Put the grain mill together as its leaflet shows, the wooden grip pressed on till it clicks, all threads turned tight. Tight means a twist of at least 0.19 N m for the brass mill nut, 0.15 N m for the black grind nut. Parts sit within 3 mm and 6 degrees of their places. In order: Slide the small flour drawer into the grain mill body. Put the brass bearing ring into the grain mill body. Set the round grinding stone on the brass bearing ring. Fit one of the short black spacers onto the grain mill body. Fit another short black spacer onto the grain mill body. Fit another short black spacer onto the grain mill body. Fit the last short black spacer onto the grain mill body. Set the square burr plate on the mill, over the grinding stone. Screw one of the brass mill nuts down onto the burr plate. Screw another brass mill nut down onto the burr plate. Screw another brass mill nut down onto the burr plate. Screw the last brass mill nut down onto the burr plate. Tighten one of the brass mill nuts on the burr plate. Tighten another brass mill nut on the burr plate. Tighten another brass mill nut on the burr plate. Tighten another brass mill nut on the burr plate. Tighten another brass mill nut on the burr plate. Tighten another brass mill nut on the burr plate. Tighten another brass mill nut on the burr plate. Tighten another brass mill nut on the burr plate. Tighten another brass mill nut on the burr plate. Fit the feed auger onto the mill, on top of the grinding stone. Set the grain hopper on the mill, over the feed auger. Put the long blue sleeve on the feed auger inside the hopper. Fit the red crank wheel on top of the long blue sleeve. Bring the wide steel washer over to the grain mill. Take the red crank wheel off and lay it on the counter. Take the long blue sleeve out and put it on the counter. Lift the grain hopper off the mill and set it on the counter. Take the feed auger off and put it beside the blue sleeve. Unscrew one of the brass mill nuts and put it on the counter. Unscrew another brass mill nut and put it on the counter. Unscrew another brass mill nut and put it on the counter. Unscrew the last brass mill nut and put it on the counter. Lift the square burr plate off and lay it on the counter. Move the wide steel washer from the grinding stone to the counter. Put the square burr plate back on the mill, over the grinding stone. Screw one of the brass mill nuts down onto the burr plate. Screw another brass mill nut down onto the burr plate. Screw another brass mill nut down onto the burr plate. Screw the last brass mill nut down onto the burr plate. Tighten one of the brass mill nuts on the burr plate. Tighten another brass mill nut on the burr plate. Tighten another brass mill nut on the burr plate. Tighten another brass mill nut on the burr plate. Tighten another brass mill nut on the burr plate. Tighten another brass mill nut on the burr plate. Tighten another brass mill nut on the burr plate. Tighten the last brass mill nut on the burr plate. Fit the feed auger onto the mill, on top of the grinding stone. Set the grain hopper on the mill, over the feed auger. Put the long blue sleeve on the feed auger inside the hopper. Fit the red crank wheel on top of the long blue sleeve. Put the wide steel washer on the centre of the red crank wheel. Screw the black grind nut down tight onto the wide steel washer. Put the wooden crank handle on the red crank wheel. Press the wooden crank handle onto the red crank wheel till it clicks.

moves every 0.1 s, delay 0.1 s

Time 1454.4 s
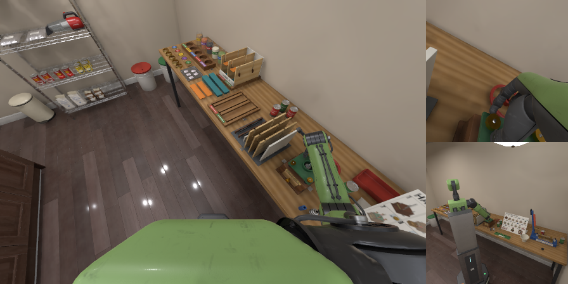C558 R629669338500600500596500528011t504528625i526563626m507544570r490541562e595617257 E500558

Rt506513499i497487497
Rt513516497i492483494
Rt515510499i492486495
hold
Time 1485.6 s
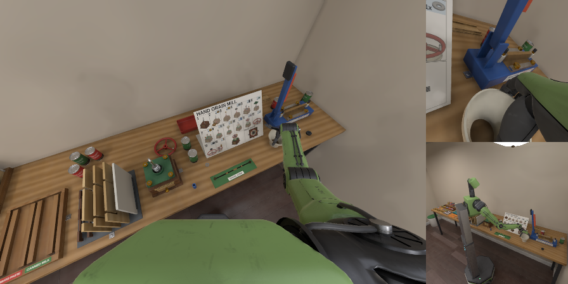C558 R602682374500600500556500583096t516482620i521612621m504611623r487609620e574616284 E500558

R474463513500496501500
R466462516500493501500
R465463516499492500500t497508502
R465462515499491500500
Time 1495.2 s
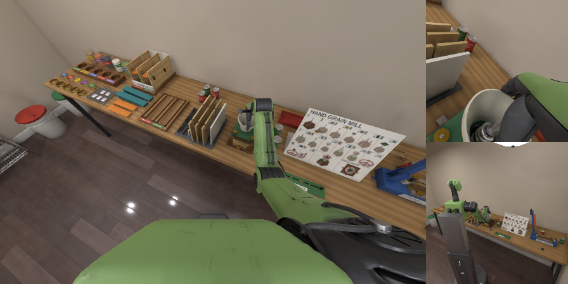C558 R550651381500600500510500600096t516481619i521610621m504609623r488608621e551620286 E500558

R501499500
R500501500
R500502500
hold
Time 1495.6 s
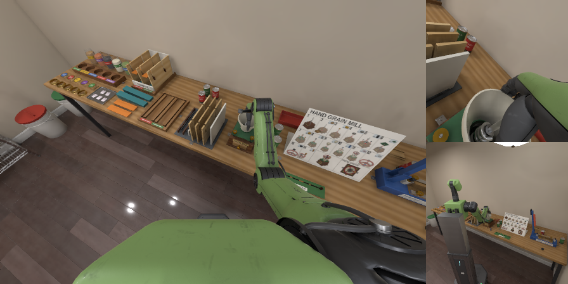C558 R550651381500600500510500600096t516481619i521610621m504609623r488608621e551620286 E500558

R500502500
Rt497507502i499491503
R500502499
hold
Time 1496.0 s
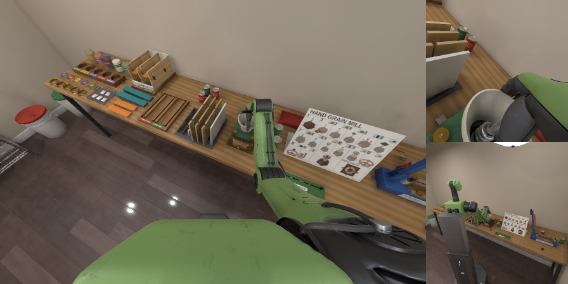C558 R550652381500600500510500600096t515481619i521610621m504609623r488608621e551621286 E500558

hold
R499500500499500500500
R499501500498500500500
R499502500498500500500
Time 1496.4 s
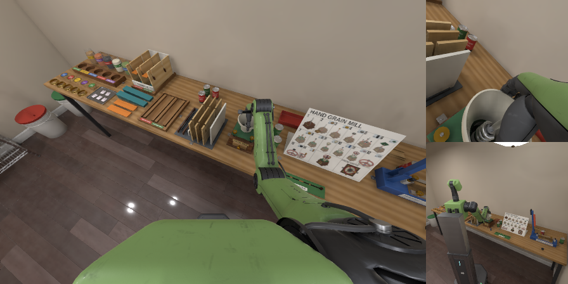C558 R550652381500600499510501600096t515481619i521610621m504609623r488608621e551621286 E500558

R499502500498500500500
hold
hold
hold
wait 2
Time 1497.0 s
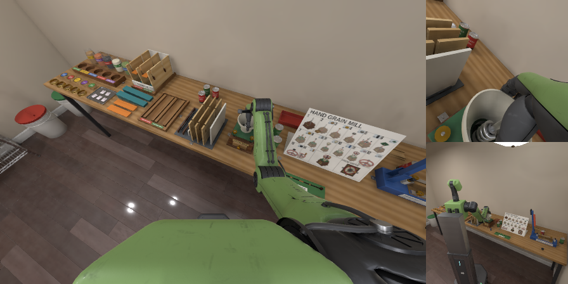C558 R550653381500600497510503599096t515481619i521611621m504610623r488608621e551620286 E500558

hold
hold
Rm501494501r501495502
hold
hold
Rr501493502
hold
hold
hold
hold
hold
hold
hold
hold
hold
hold
hold
hold
hold
hold
hold
hold
Rt499507502m501493502r500494502
hold
hold
hold
hold
hold
hold
hold
hold
hold
hold
hold
hold
hold
Rt497507502i499490503r502494501
hold
hold
hold
Rt498508502m500494501r501496501
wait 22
R500501499500500500500
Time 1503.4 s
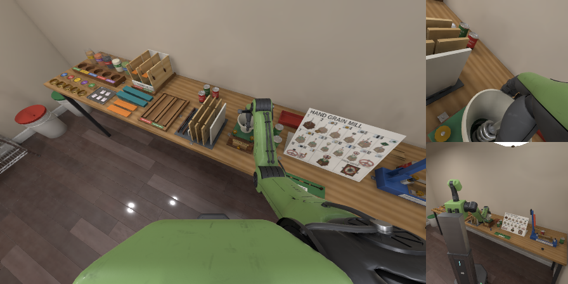C558 R550653381500600497510503599096t515481619i521610621m504609624r487608621e551620286 E500558

R500503499501500500500
R500504499502500500500
R499504499502500500500
hold
